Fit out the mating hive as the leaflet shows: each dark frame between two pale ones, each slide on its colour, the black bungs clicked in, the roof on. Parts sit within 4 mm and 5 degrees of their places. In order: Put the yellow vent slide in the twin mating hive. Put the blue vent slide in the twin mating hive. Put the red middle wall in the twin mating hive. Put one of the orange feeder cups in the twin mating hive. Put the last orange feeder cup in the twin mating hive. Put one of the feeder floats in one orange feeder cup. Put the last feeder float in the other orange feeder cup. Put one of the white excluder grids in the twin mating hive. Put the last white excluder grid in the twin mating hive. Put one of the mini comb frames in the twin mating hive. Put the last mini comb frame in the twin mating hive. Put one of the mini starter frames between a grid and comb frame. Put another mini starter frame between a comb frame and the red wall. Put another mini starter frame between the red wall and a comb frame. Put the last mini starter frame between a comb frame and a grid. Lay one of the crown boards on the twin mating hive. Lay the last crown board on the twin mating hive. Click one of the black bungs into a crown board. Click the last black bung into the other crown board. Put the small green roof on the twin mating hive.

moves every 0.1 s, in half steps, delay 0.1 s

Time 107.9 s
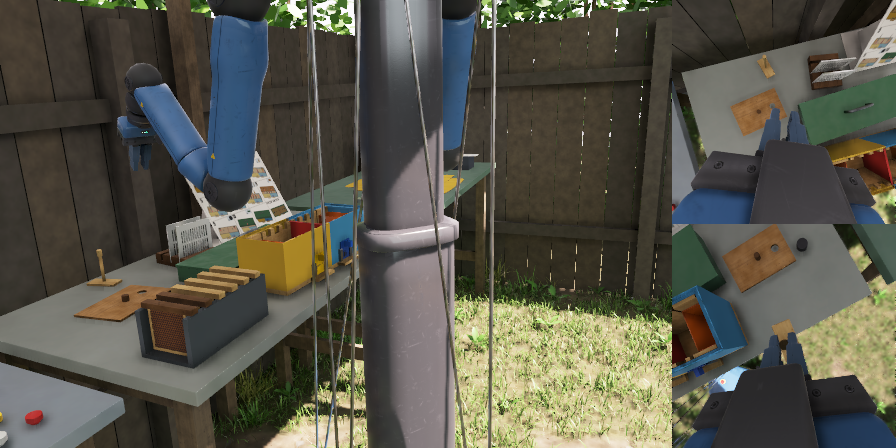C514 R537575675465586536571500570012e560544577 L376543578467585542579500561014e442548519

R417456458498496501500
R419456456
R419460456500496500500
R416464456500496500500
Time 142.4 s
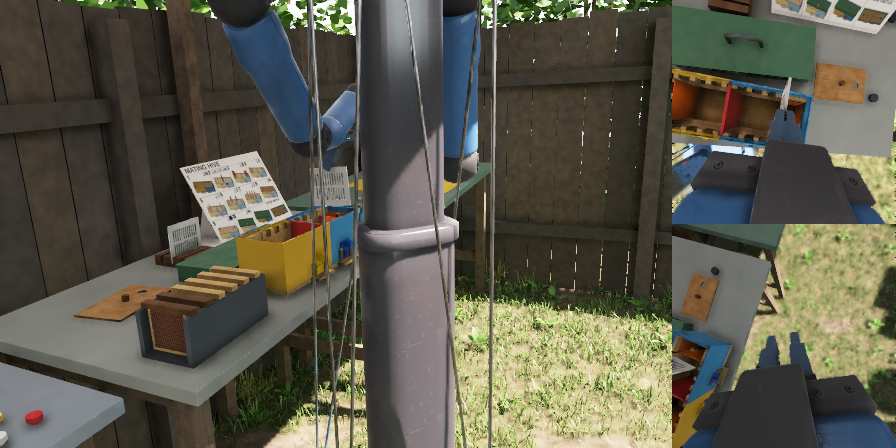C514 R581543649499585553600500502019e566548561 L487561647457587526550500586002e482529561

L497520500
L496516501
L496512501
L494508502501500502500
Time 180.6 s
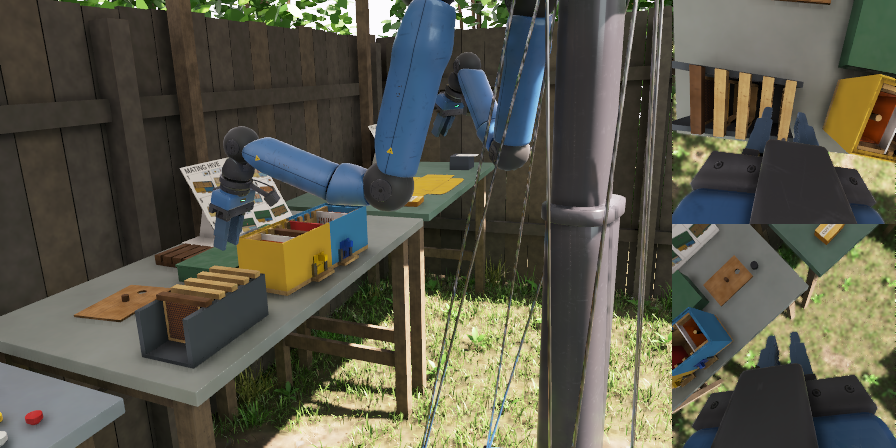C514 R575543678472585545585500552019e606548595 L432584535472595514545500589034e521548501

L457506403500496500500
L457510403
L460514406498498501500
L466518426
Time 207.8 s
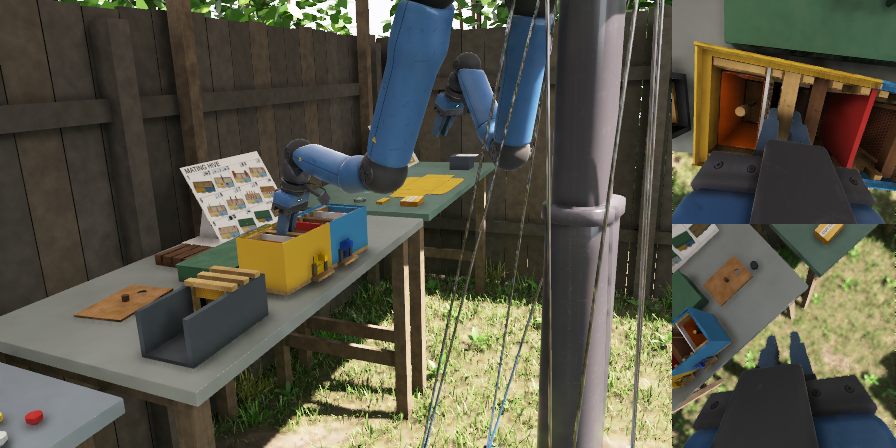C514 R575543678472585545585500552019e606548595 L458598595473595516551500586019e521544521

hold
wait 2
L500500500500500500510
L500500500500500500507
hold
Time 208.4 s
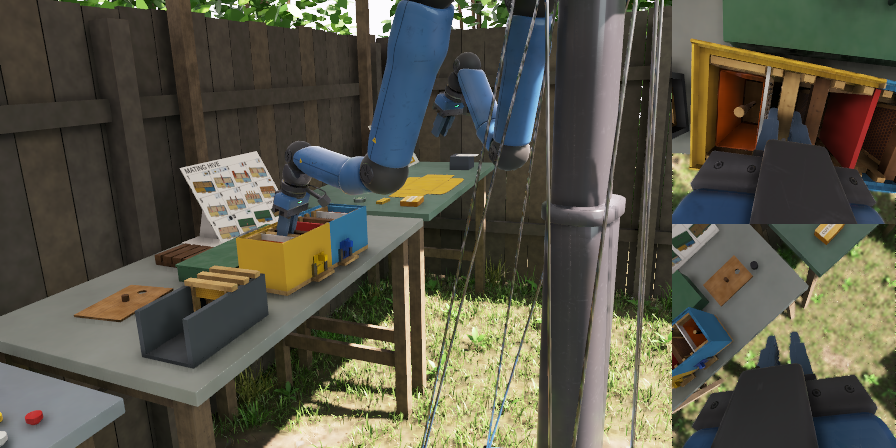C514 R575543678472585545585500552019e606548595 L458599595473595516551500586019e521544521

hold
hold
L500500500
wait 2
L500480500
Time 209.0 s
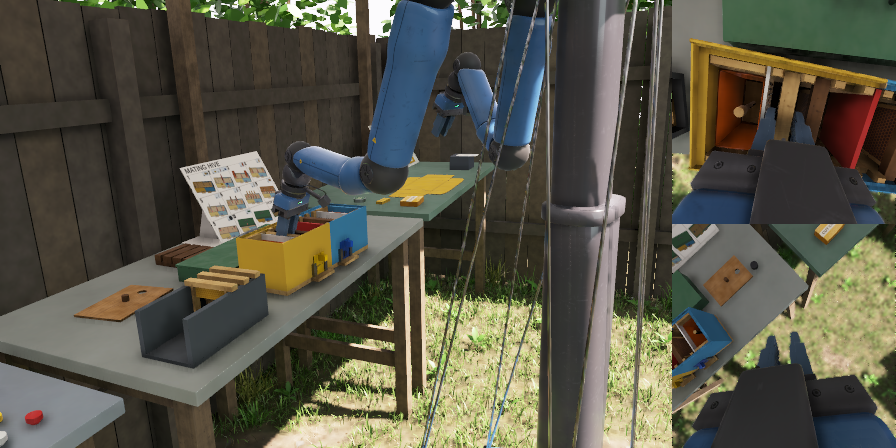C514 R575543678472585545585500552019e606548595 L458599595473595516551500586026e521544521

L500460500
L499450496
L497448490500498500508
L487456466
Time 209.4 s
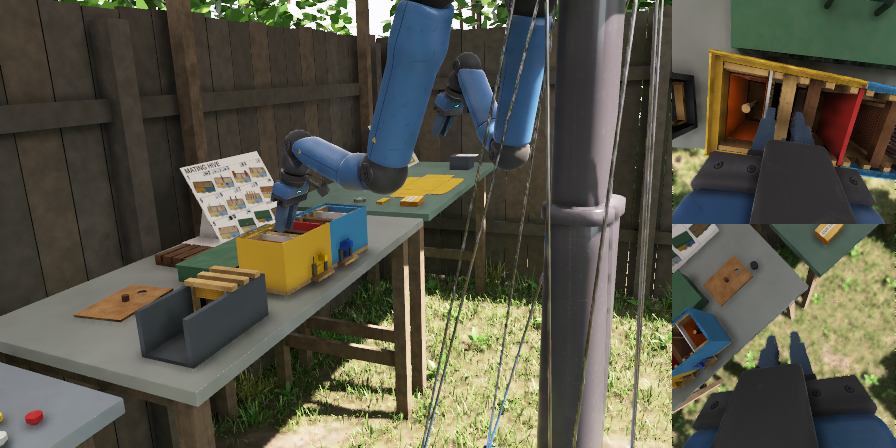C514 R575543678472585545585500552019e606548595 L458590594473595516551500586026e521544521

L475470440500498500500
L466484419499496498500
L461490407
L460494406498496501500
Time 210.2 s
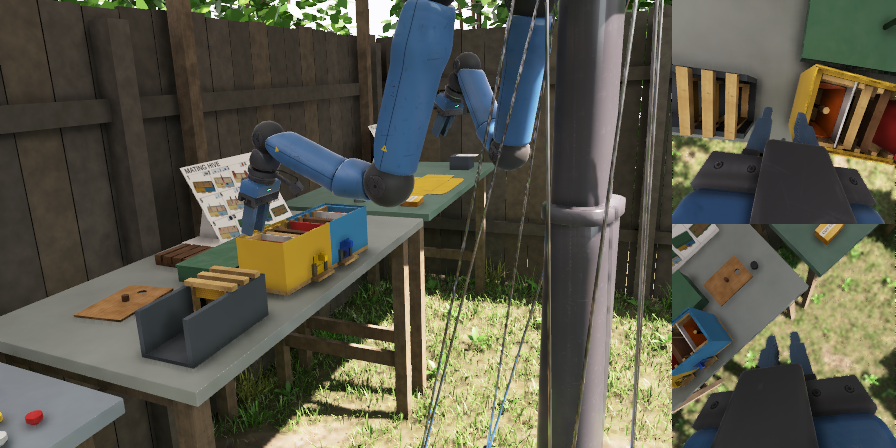C514 R575543678472585545585500552019e606548595 L443583559473595515547500588034e522548507

L460502406498498501500
L460504406498496501500
L460508406
L461512407500496500500
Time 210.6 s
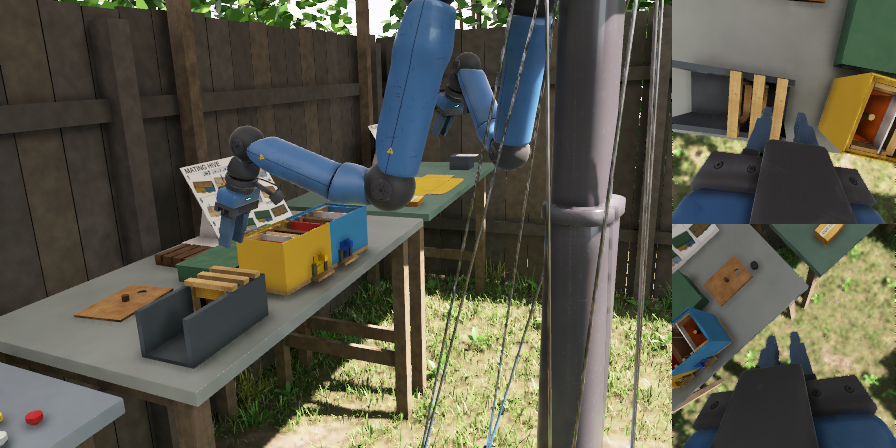C514 R575543678472585545585500552019e606548595 L434584539472595514545500589034e522548502

L465516412500496500500
L472520432
L482524457498498501500
L492516481
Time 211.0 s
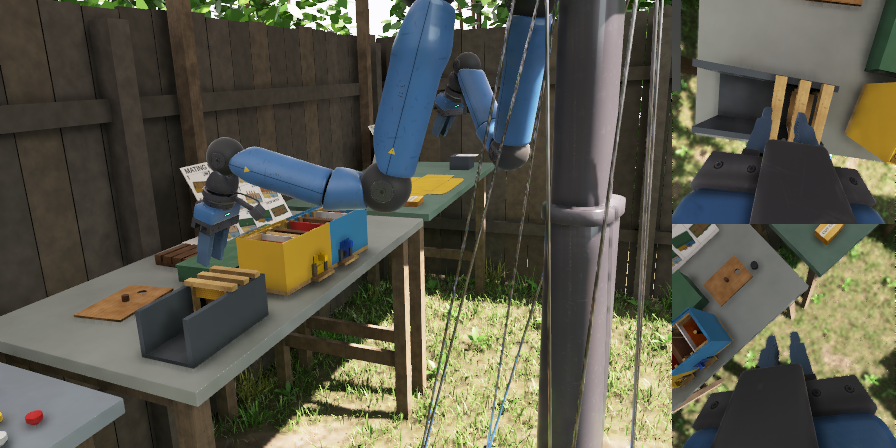C514 R575543678472585545585500552019e606548595 L426588522472595514543500590034e520548498

hold
hold
hold
hold
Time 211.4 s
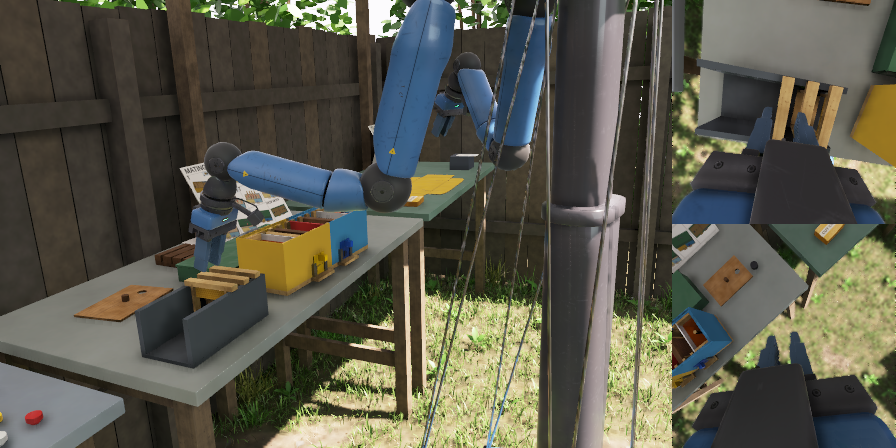C514 R575543678472585545585500552019e606548595 L426590521471595513543501590034e520548498

hold
hold
L502520499
L502540499502500499500
L500546500
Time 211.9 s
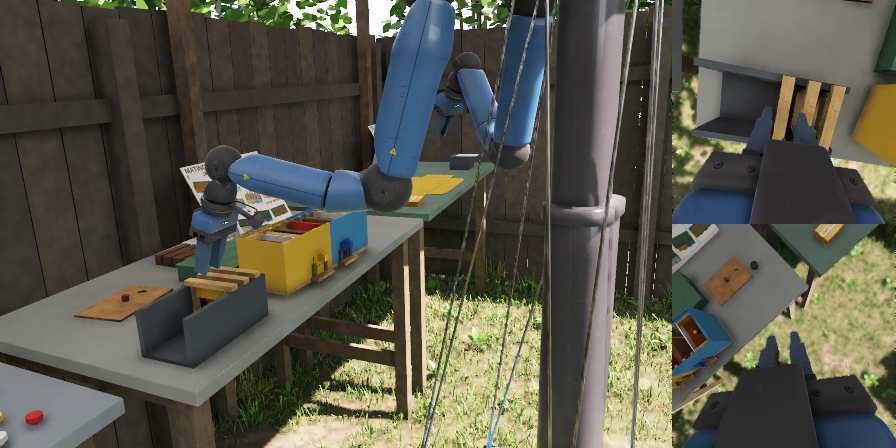C514 R575543678472585545585500552019e606548595 L426593520472595513543500590034e520548498

L499542498
L499534498
L500524500
hold
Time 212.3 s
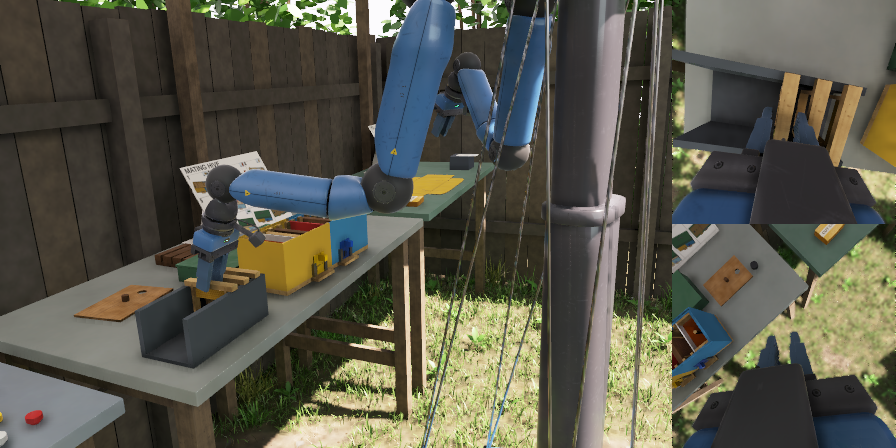C514 R575543678472585545585500552019e606548595 L426601520472595514543500590034e520548497

L502502499
hold
L500500500500500500466
hold
hold
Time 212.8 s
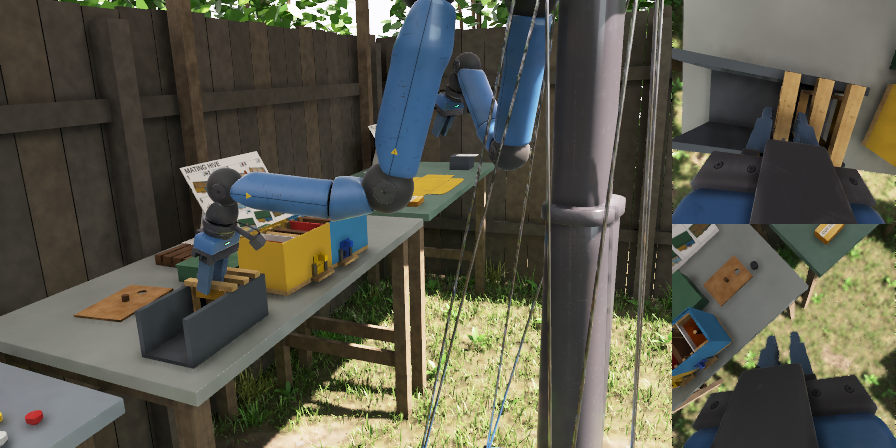C514 R575543678472585545585500552019e606548595 L426602520472595514543500590034e521548497

hold
hold
hold
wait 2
L502478499
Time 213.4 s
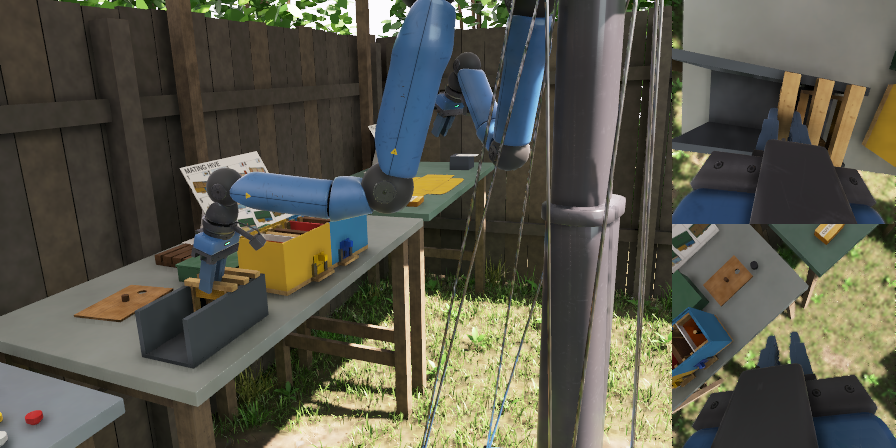C514 R575543678472585545585500552019e606548595 L426602520472595513543500590019e521548497

L502456499
L500440500
L500428500
L500424500
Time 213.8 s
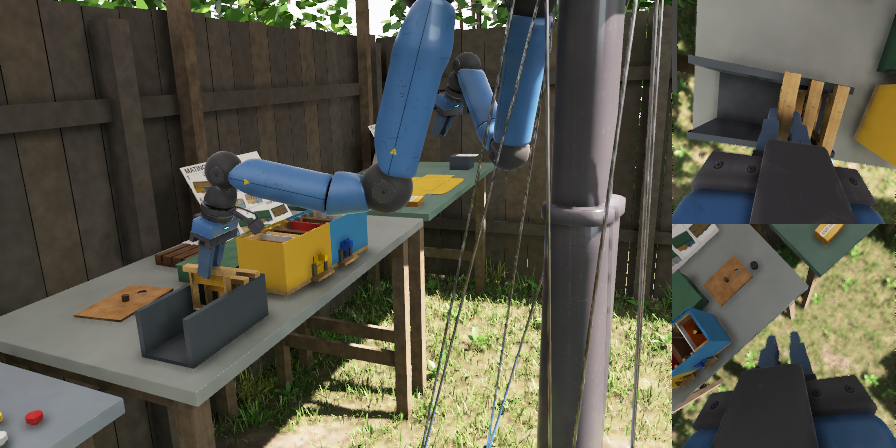C514 R575543678472585545585500552019e606548595 L426592520472595514543500590019e520548497

L501424502
L503418510
L509416523
L520428546
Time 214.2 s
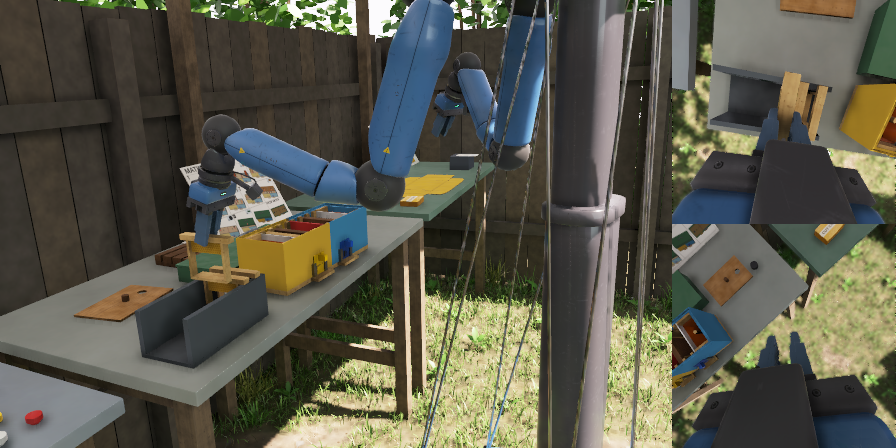C514 R575543678472585545585500552019e606548595 L427574522472595513543500590019e517547498

L530442569
L540460587500502500500
L542474596
L544486599502504499500
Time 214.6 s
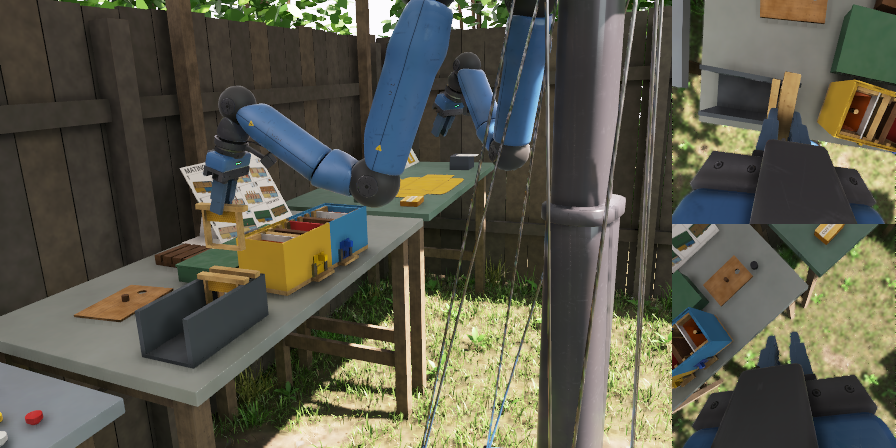C514 R575543678472585545585500552019e606548595 L434563538472595513543500590019e515546503

L544494599502504499500
L544498599500504500500
L544502599500504500500
L544502599502504499500
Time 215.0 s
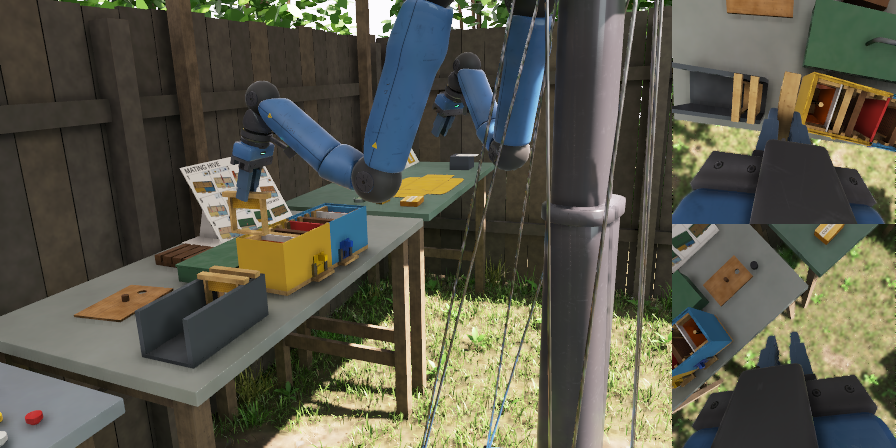C514 R575543678472585545585500552019e606548595 L444562559472595514546501589019e517546510

L545502600502504499500
L544502599500504500500
L544504599500506500500
L544502599
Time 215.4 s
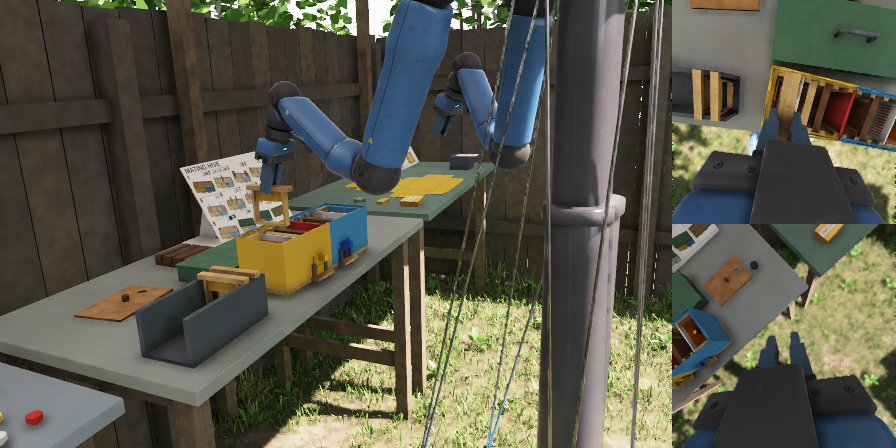C514 R575543678472585545585500552019e606548595 L454563581473595514548501588019e517544519

L544502599503504500500
L543504597
L541508589
L530516566
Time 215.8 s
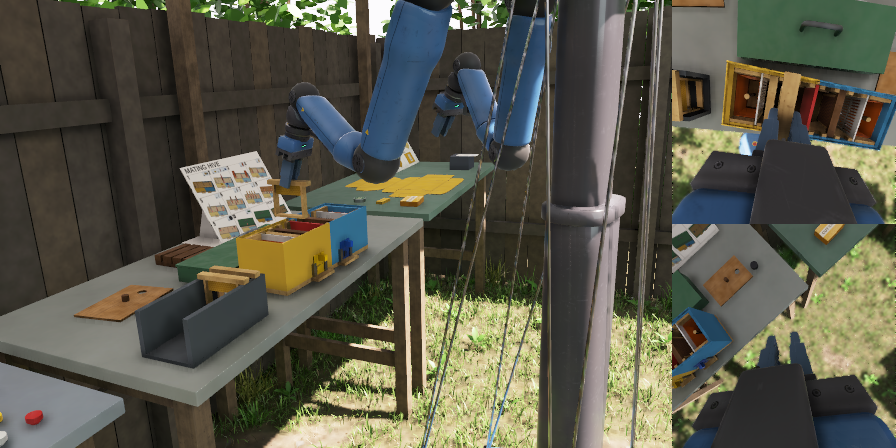C514 R575543678472585545585500552019e606548595 L464564603473595515550500587019e518540530

L518524540
L509516516
L503504503
hold
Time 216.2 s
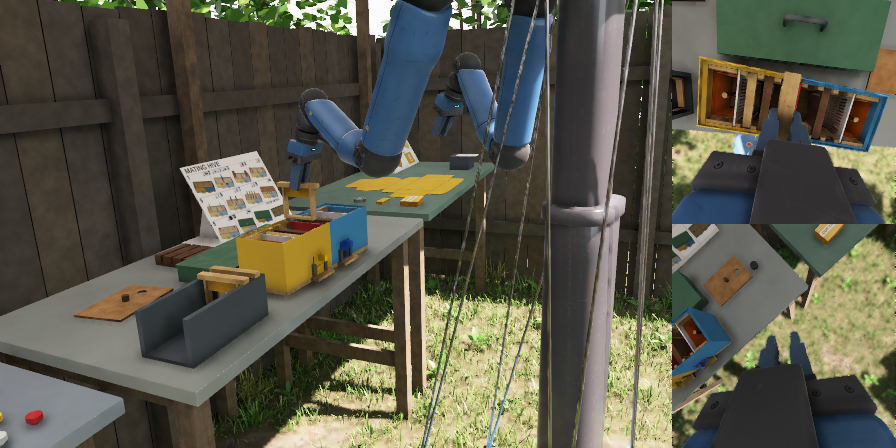C514 R575543678472585545585500552019e606548595 L468568611473595516550500586019e519538535

hold
hold
hold
hold
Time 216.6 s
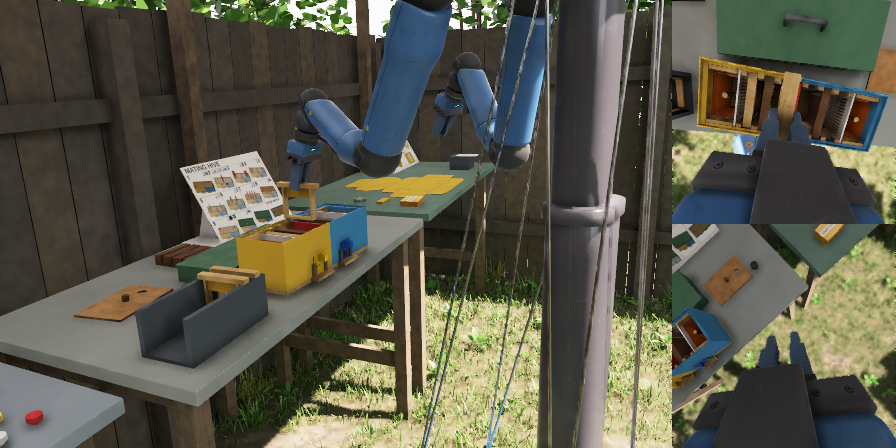C514 R575543678472585545585500552019e606548595 L468568611473595516550500586019e519538535

hold
hold
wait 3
L500512500500502500500
L502528499
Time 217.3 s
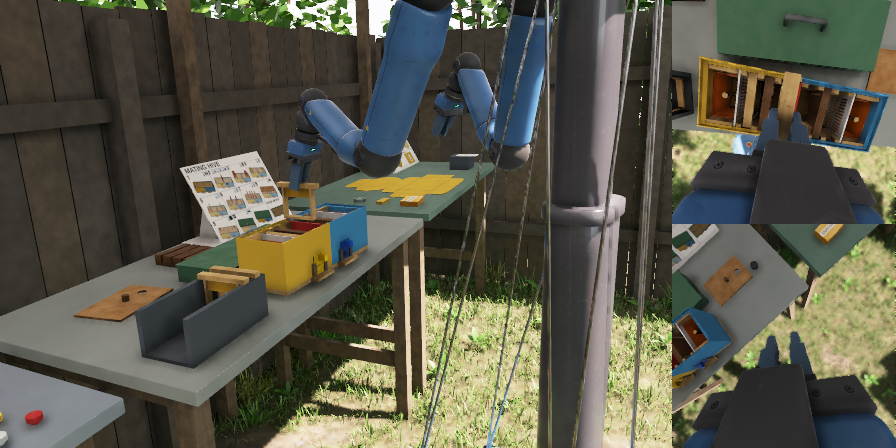C514 R575543678472585545585500552019e606548595 L468568611473595516550500586019e519538535

L502544499
L501554502
L502562499499500498500
L503562497497500497500
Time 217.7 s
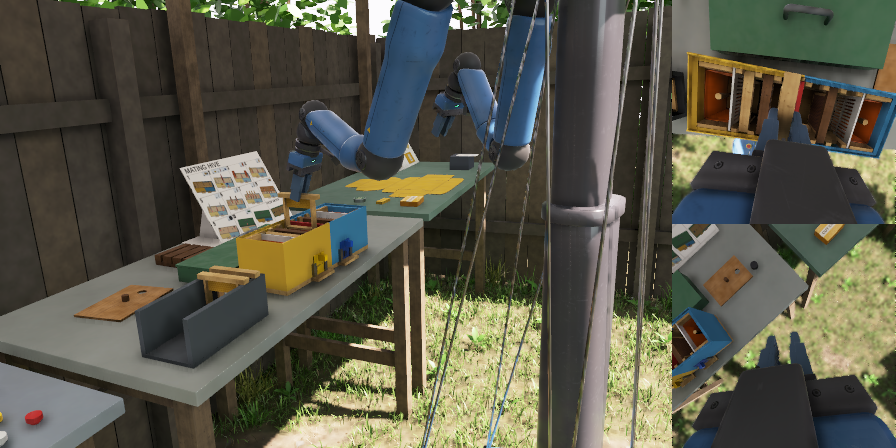C514 R575543678472585545585500552019e606548595 L468577611473595516551500586019e520539533

L503556497499500496500
L502548499498500494500
L502536499
L502522499499500498500
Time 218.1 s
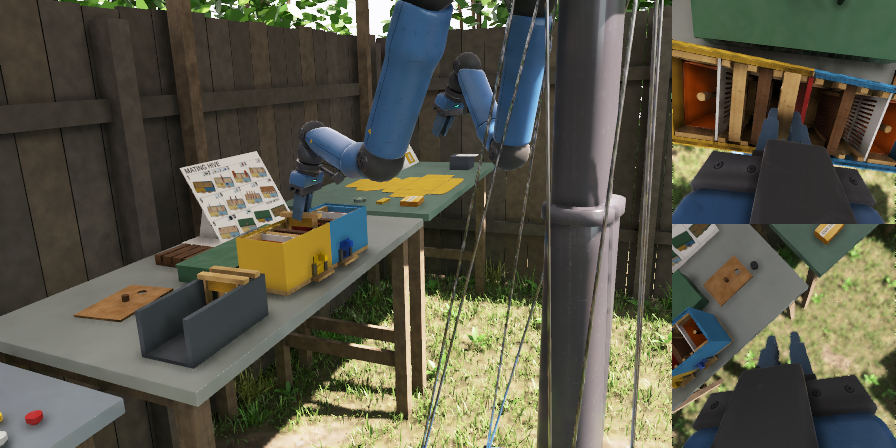C514 R575543678472585545585500552019e606548595 L469590610477596514551500586019e520539532

L502516499
L500512500
L497506503
L493506504
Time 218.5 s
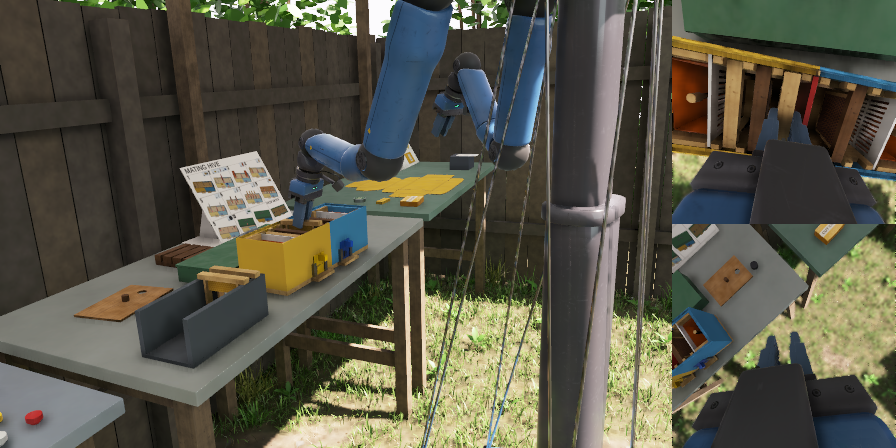C514 R575543678472585545585500552019e606548595 L469594610477596513551500586019e520539532

L494508502501500502500
L498510501504500505500
L500514500504500507500
L500516500502500506500
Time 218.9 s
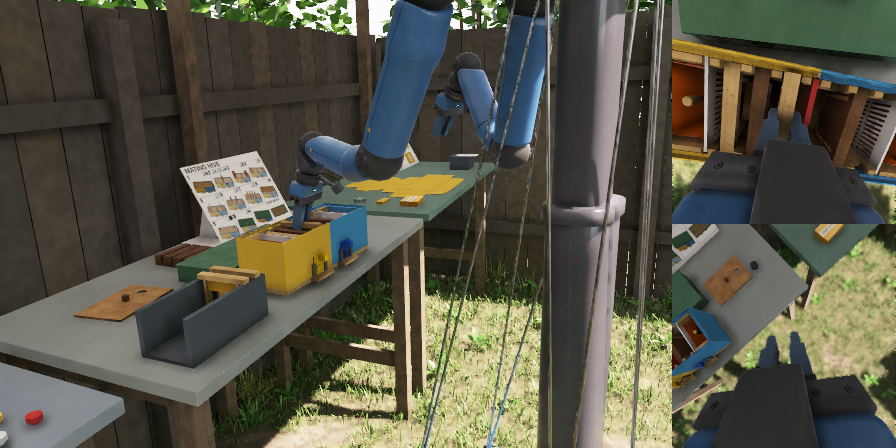C514 R576543678472585545585500552019e606548595 L468596611476596514551500586019e520539532

L502512499
L502508499
L502504499
hold
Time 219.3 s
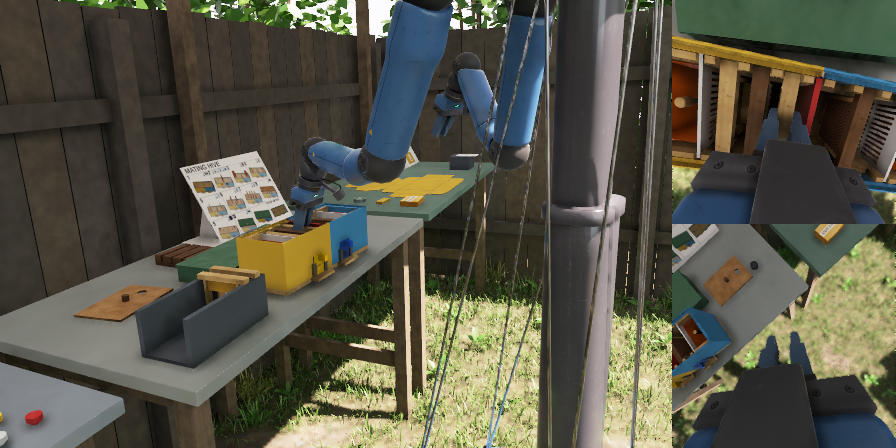C514 R575543678472585545585500552019e606548595 L468598611473595515551500586019e521540531

L502500499
hold
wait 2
L500500500500500500510
L500500500500500500507
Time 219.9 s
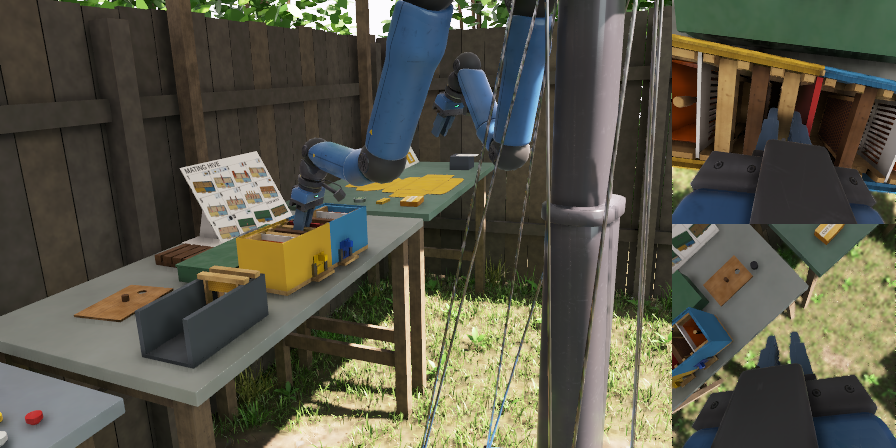C514 R575543678472585545585500552019e606548595 L468599611473595516551500586019e521540531

hold
hold
hold
hold
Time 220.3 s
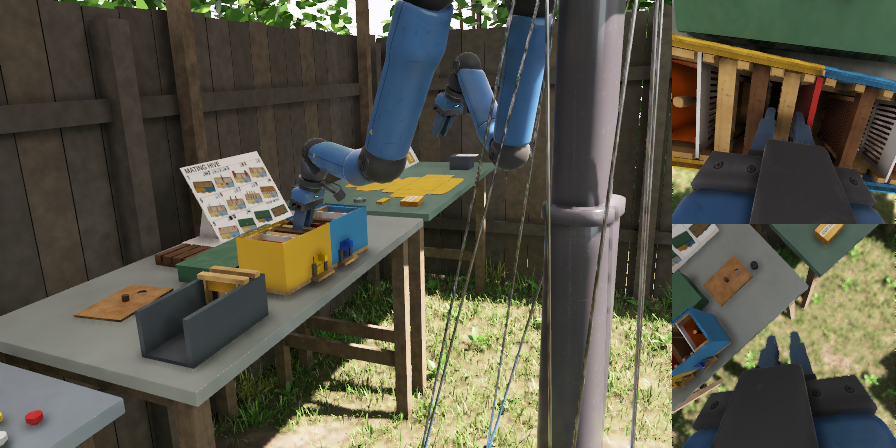C514 R575543678472585545585500552019e606548595 L468599611473595516551500586026e521540531

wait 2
L500478500
L499458498
L498448494
L494446484500500500508
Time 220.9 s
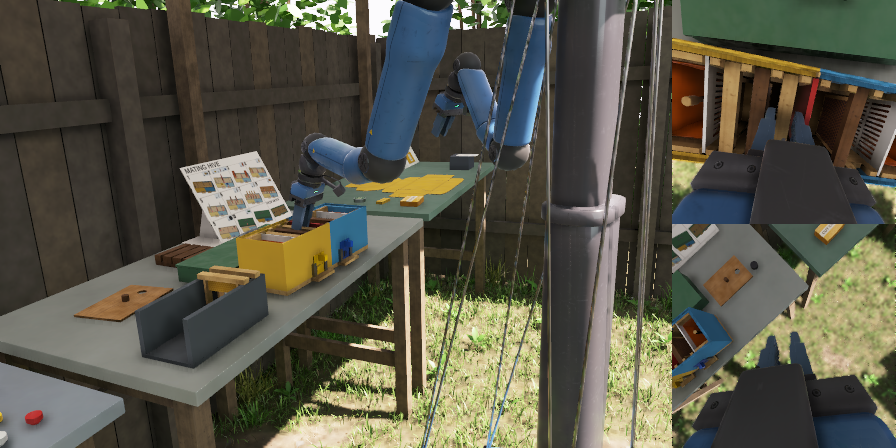C514 R575543678472585545585500552019e606548595 L468594611473595516551500586026e521540531

L482458457
L469474429
L459484411500498500500
L456490401500496500500
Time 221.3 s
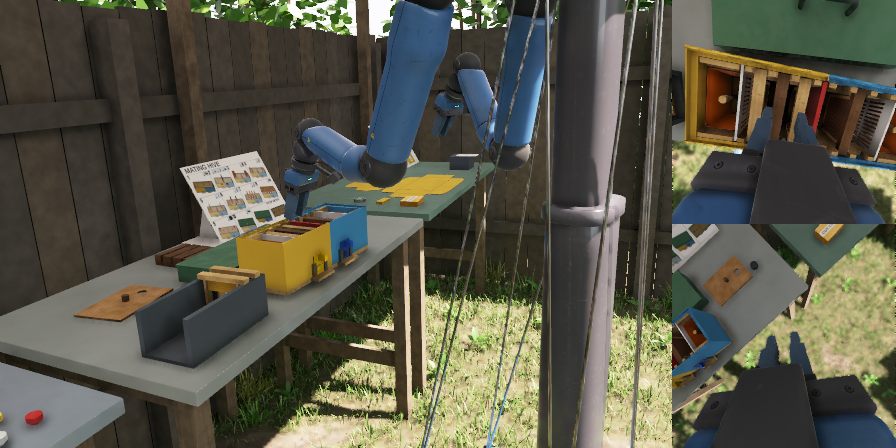C514 R576543678472585545585500552019e606548595 L464585602473595516551500586034e521543525

L455494397500496500500
L455498400500496500500
L456500401498494501500
L455500400
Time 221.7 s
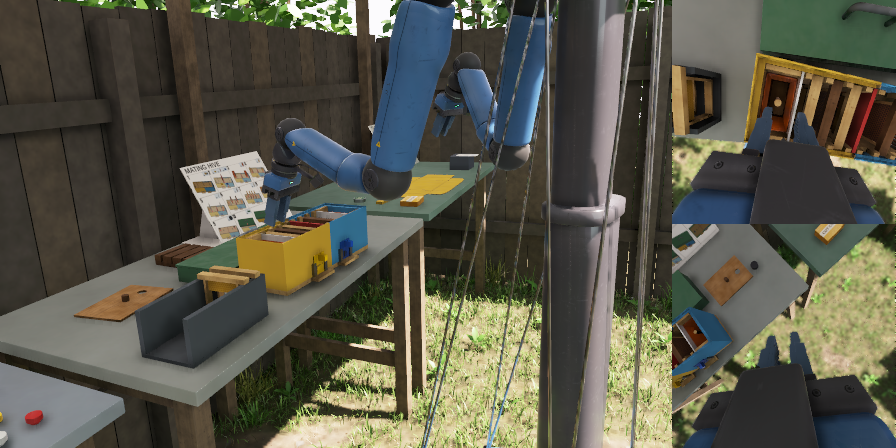C514 R575543678472585545585500552019e606548595 L454584580473595516549499587034e522546514

L455502400499496498500
L455502400499494498500
L455504400498494501500
L455506400498496501500
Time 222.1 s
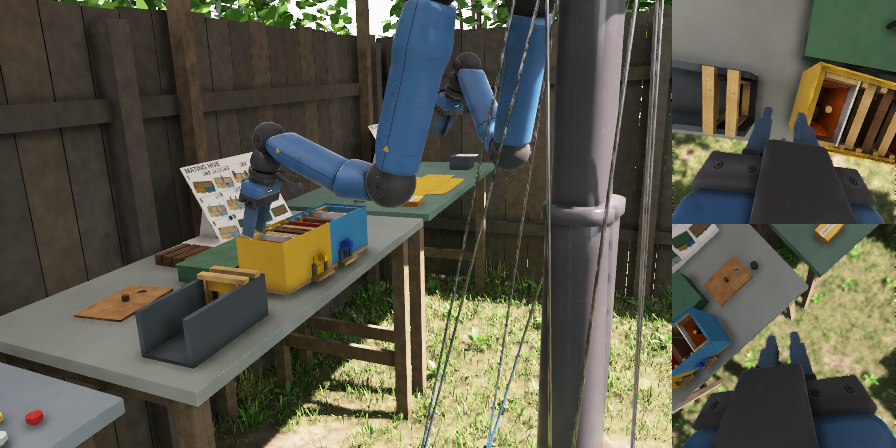C514 R575543678472585545585500552019e606548595 L443584558473595514545500589034e523548506

L457512400500496500500
L460516406
L468522428498498501500
L477524451
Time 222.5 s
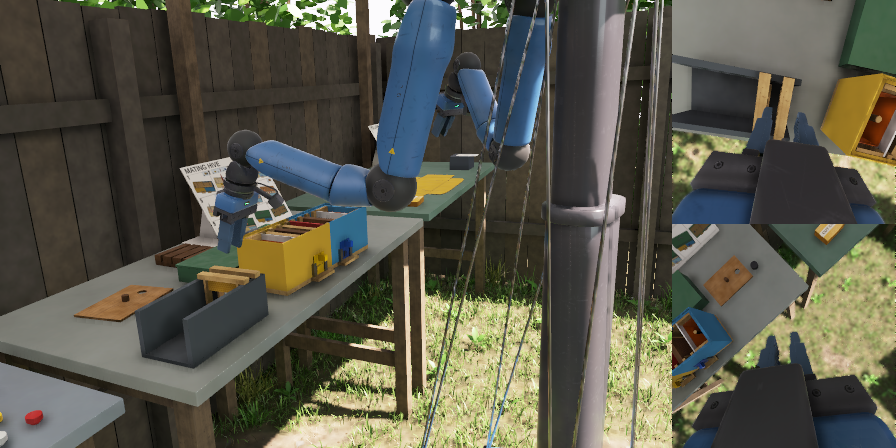C514 R575543678472585545585500552019e606548595 L433587536473595514543499590034e522548501

L491516477
L498504494
hold
hold
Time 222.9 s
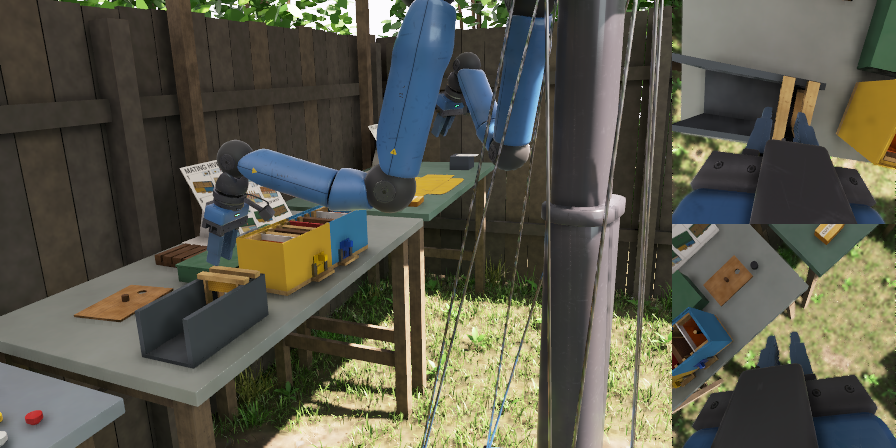C514 R575543678472585545585500552019e606548595 L430590530472595513543500590034e522548499

hold
hold
hold
L500520500
L500540500
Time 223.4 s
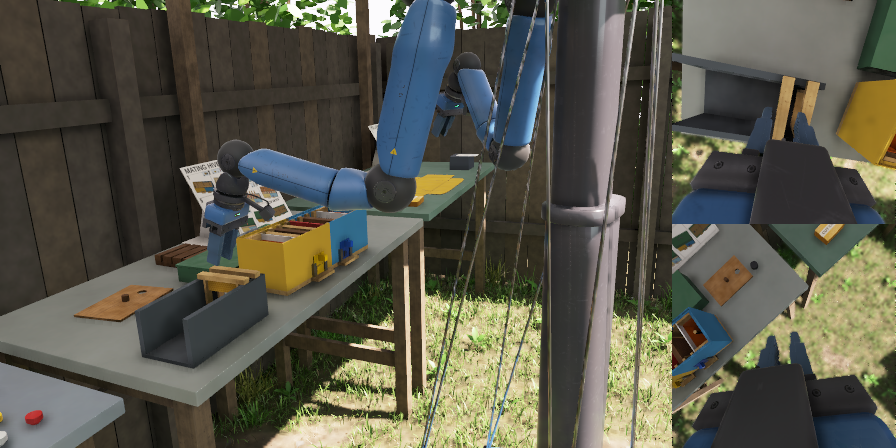C514 R575543678472585545585500552019e606548595 L430590530472595513543500590034e522548499

L502544499
L502540499
L500532500
L500524500
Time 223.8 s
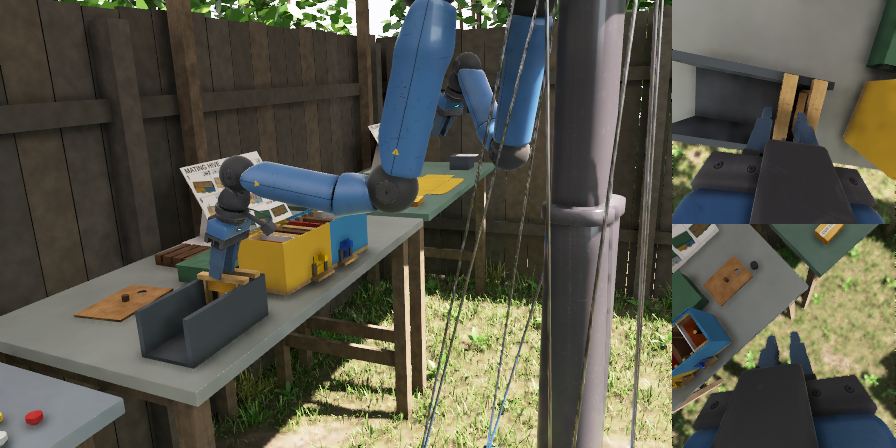C514 R575543678472585545585500552019e606548595 L430599530472595513543500590034e523549499

hold
hold
hold
L500500500500500500466
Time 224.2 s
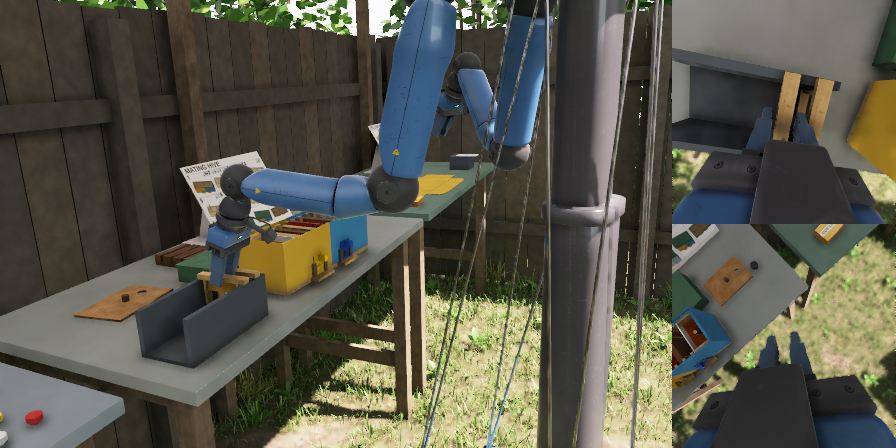C514 R575543678472585545585500552019e606548595 L430602530472595513543500590034e523549499

hold
hold
hold
hold
hold
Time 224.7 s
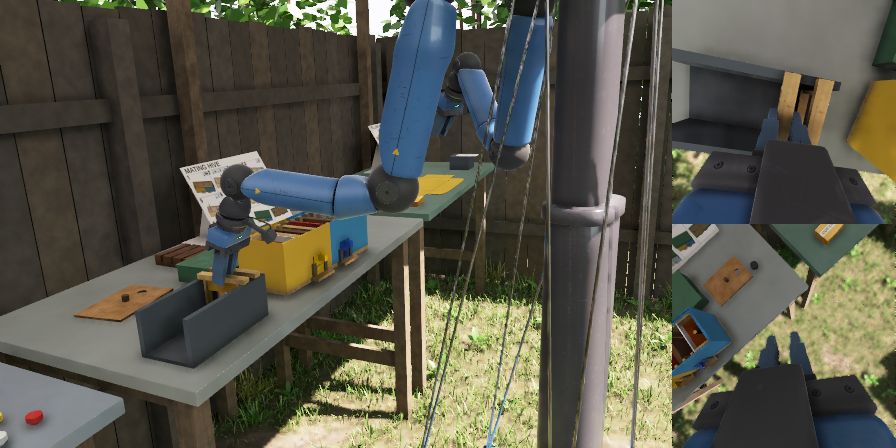C514 R575543678472585545585500552019e606548595 L430602530472595513543500590019e523549499

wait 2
L502480499
L502460499
L500442500
L500432500
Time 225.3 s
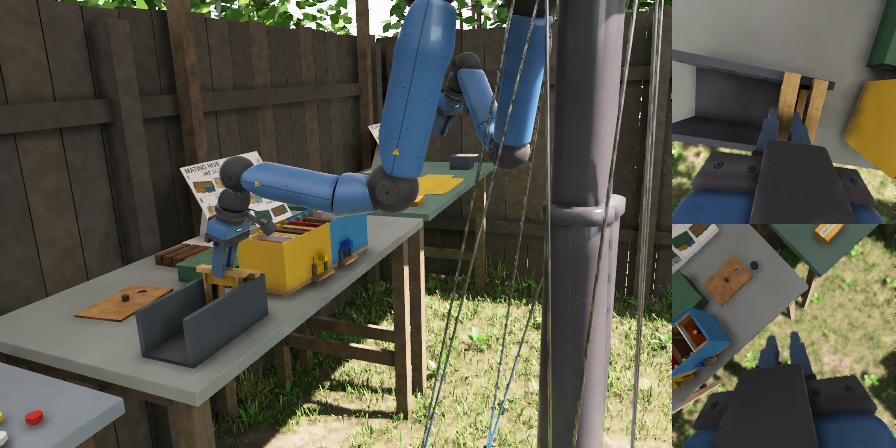C514 R575543678472585545585500552019e606548595 L430596530472595513543500590019e523549499

L500428500
L501426502
L502422506
L506422516
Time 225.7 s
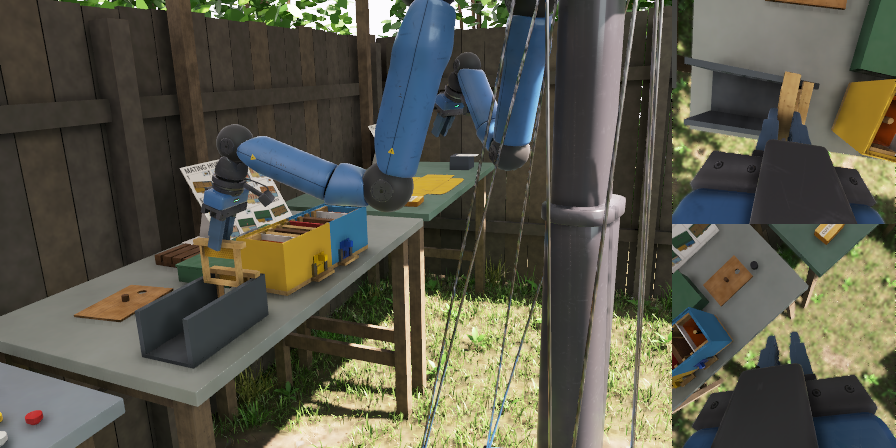C514 R575543678472585545585500552019e606548595 L431580530472595513543500590019e521548500

L515428537
L528438558
L536454577
L541470589500502500500
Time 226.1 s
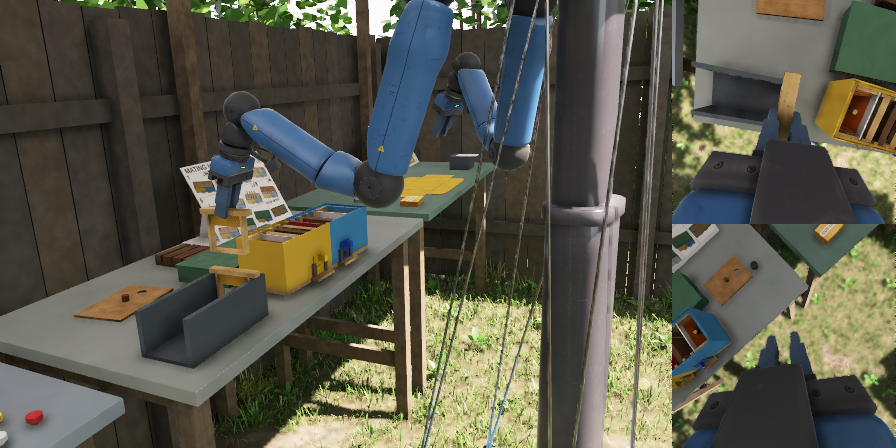C514 R575543678472585545585500552019e606548595 L435565540472595513542501591019e517547503

L543482594502504499500
L543490594502504499500
L545496593500504500500
L545500593500504500500
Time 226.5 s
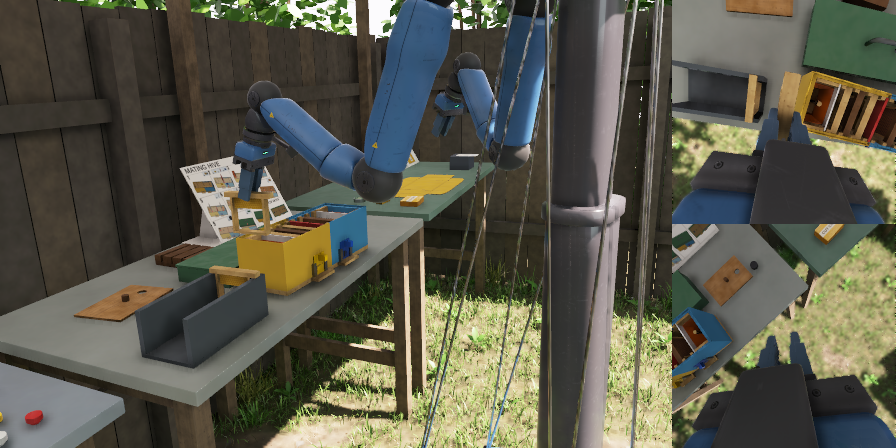C514 R575543678472585545585500552019e606548595 L445562560472595513544501590019e517546510

L543500594502504499500
L543502594503504500500
L545504593501504502500
L545502593500504500500
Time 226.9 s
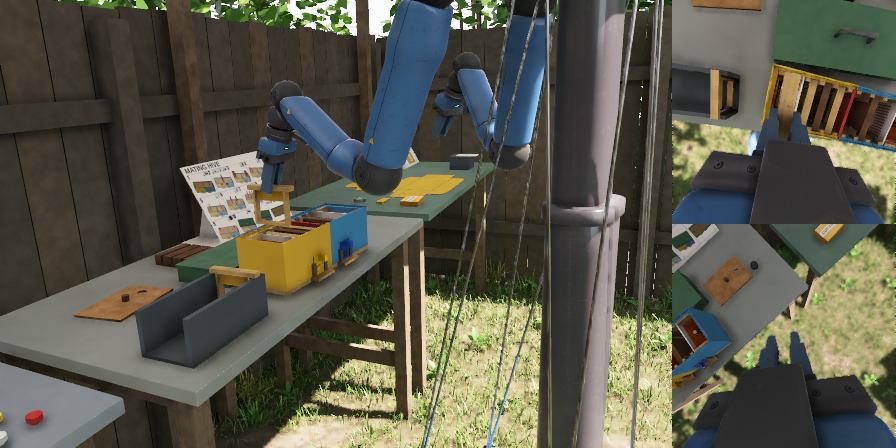C514 R575543678472585545585500552019e606548595 L455562581472595514547501588019e518544518

L545502593502504499500
L543502594502504499500
L543502594502504499500
L545502593500504500500
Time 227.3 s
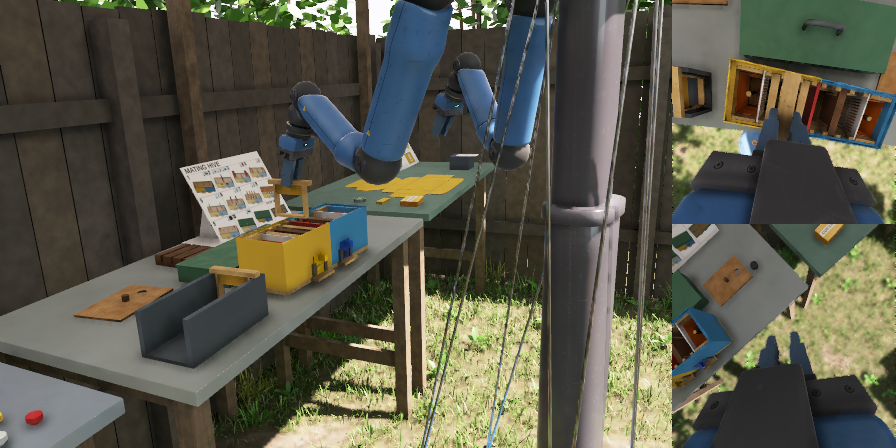C514 R575543678472585545585500552019e606548595 L465563602473595515549500587019e519540529

L542504590
L540508584
L529516562
L518522537
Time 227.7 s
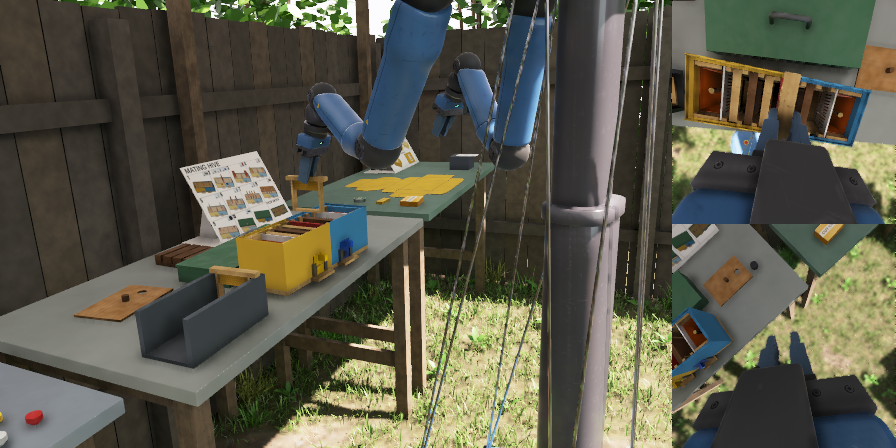C514 R575543678472585545585500552019e606548595 L475565621473595515550501586019e520534541

L507516515
hold
hold
hold
